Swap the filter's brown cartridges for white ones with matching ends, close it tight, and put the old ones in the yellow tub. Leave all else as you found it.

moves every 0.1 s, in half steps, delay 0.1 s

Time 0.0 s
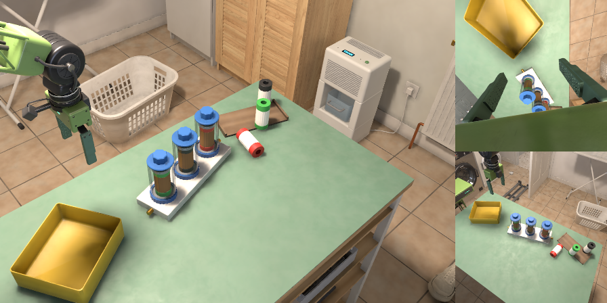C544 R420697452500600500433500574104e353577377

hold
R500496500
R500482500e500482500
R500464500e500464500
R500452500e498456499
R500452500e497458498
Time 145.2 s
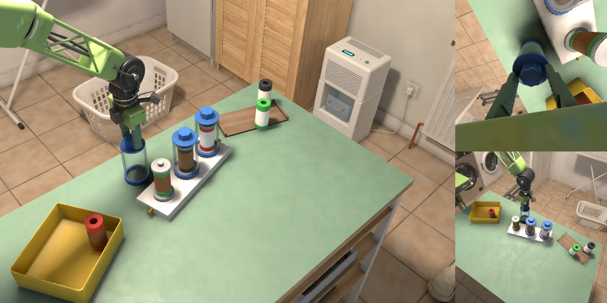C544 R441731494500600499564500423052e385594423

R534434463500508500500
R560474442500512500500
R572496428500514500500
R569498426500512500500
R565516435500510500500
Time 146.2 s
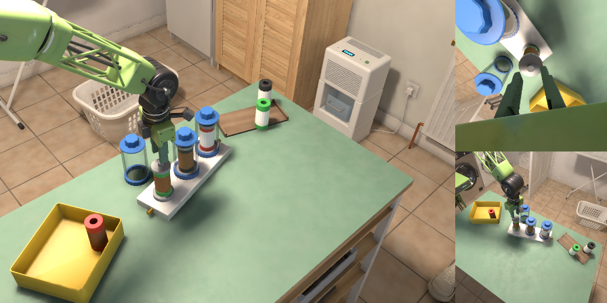C544 R463723471500600500552500414034e396591408

hold
hold
R500530500
R499556497502500501466
R501544498
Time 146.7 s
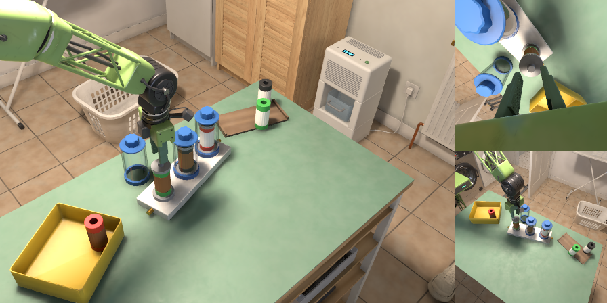C544 R464728471500600500552500414034e398594410

R499512497500500500500
hold
hold
hold
hold
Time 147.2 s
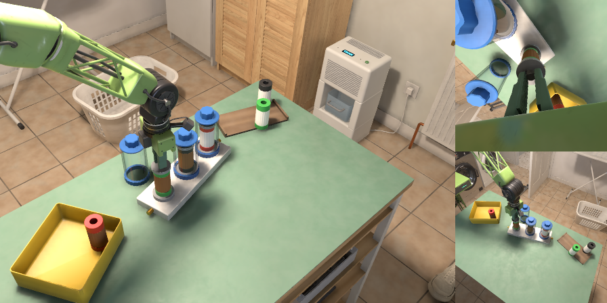C544 R464731470500600500552500414014e398594410

hold
R504456501500502500500
R513422499500504500500
R543450493500506500500
R579510490500506500500
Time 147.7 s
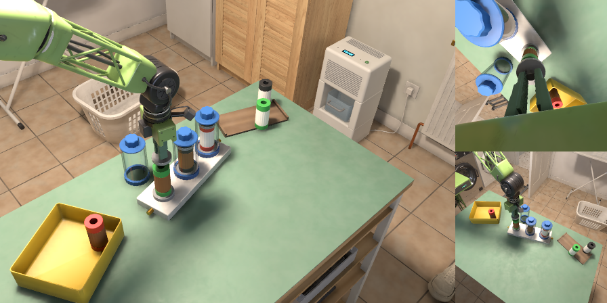C544 R468720470500600500549500413014e397591407

R593548487499506502500
R588550484500506500500
R587556486501506498500
R585562487501506498500
R578568487499506497500
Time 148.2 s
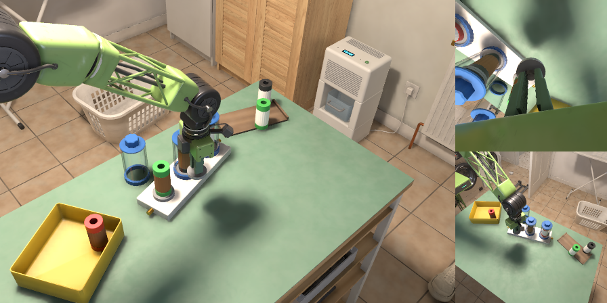C544 R492735466499600500544500410014e416607409

R567576489499506497500
R545590494500506500500
R522594496500504500500
R508582498501502498500
R500562500501502498500
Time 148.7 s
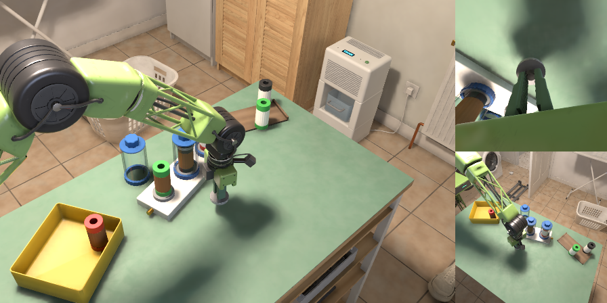C544 R503758464499600500540500409014e429623412

R500546500
R500534500
R498518499
hold
hold
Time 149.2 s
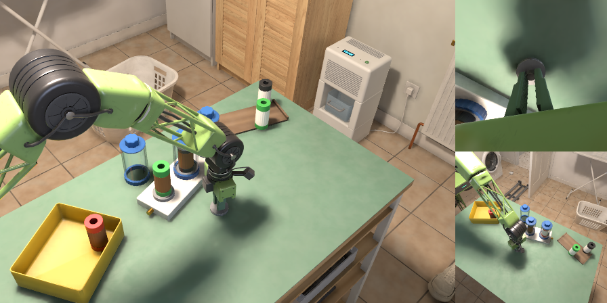C544 R503766464500600500540500408014e431627414

R500500500500500500514
hold
hold
hold
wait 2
R500460500500498500536
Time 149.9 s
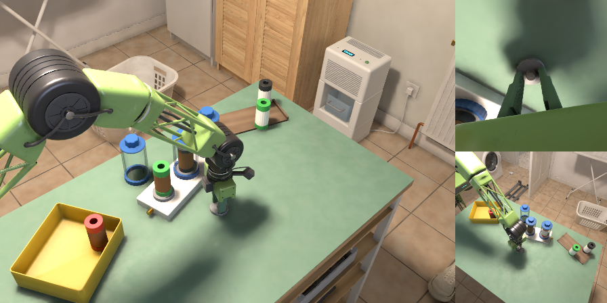C544 R503766464500600500540500408028e431627414

R499418502
R489402502500498500500
R481412504500496500500
R461420508500496500500
R441426509499494502500
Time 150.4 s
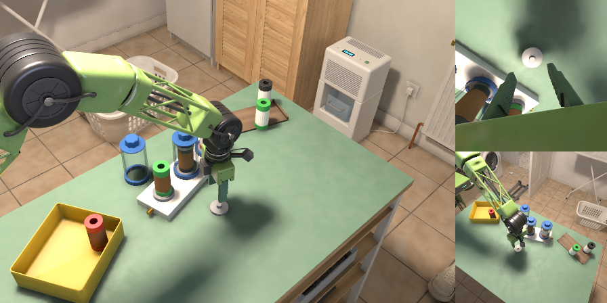C544 R500745465500600500542500409064e421613410

R430438511499494502500
R425446512500494500500
R422448513500494500500
R422450513499494502500
R419452513499494502500
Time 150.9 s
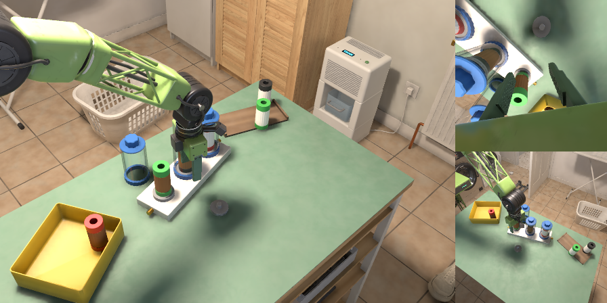C544 R480728468500600500547500412064e405597408

R422460513500494500500
R440502511500494500500
R465542506
R485538504499498502500
hold
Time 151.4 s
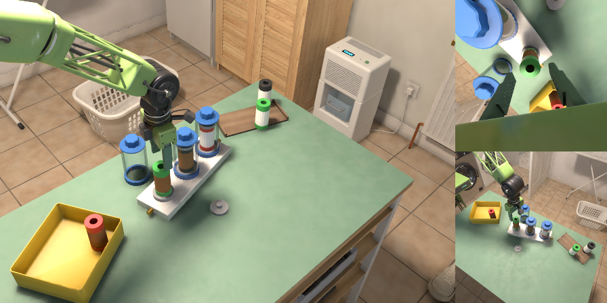C544 R464728471500600500551500414064e397593410

hold
R501502498
hold
hold
R500520500
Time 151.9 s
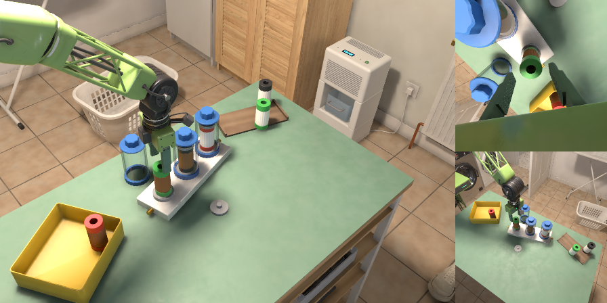C544 R464728471500600500552500414064e397593410

R500542500
R500550500
R500542500502500501500
R500524500
hold
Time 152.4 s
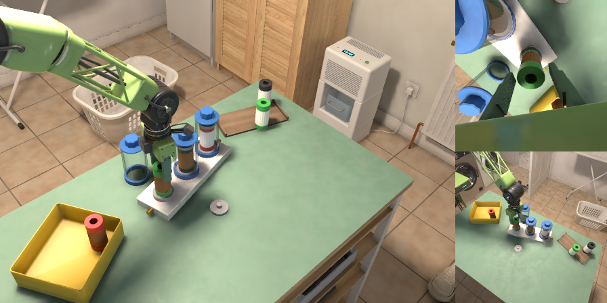C544 R464739471499600500552500414064e401598413

hold
R500500500500500500460
R500502500500500500460
R500500500500500500460
R500498500500500500460
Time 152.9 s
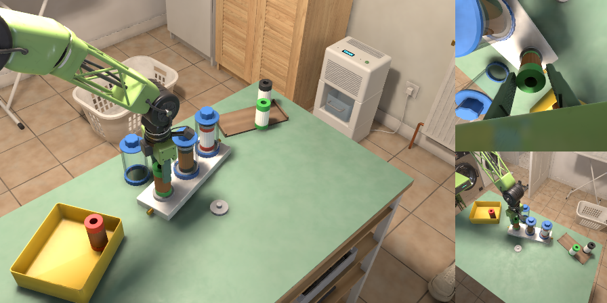C544 R464739471499600500552500414046e401598413

R500500500500500500490
R500500500500500500490
R500500500500500500490
hold
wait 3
R497454498500498500500
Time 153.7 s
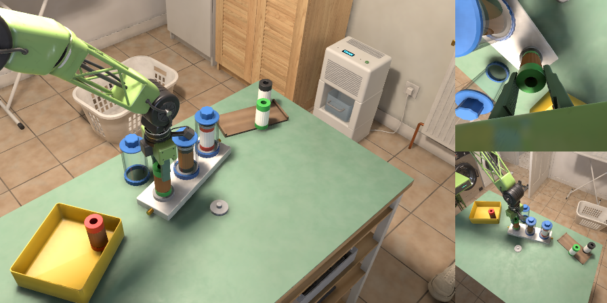C544 R464739471499600500552500414045e401598413

R489414495
R458416477500496500500
R430454461500496500500
R412478451500496500500
R407486448500496500500
